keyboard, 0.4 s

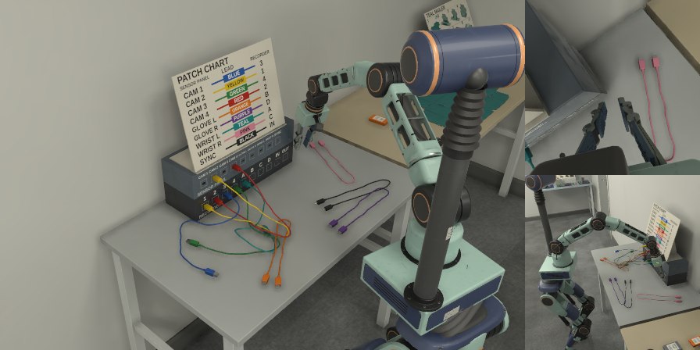R 147 1052 1737, -16 95 28, 88 1 47, 28. Base. Camera 1149, 0 57 82, 100 0 0

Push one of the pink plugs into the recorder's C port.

> d39 f26 w88 i8 e5 j3
